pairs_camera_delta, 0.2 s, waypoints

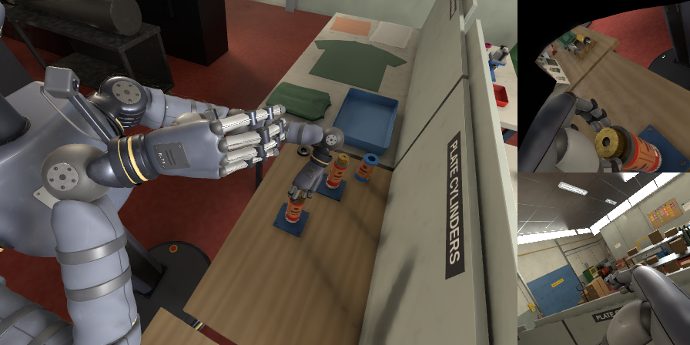R -21 -84 345, 62 -48 62, 76 19 -62, 96, tips 15 -12 123, 21 106 124, 4 106 125, -13 107 122, -28 104 102. L 141 71 848, -2 62 79, 64 -59 48, 43, tips 15 -17 125, 24 -75 125, 6 -76 125, -10 -40 66, -21 -39 60. Base. Camera 918, 2 -62 -79

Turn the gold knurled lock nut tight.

R: position x=+0 y=+0 z=+0 | L: position x=+0 y=-11 z=-13 rotation rx=+0.9 ry=-7.7 rz=-8.2 grip=+26 thumb thumb_x=+0 thumb_y=+13 thumb_z=+0 index index_x=+0 index_y=-14 index_z=+0 middle middle_x=+0 middle_y=-13 middle_z=+0 ring ring_x=+0 ring_y=+0 ring_z=+0 little little_x=+0 little_y=+0 little_z=+0 | base forward=+0 left=+0 turn_left=+0.0
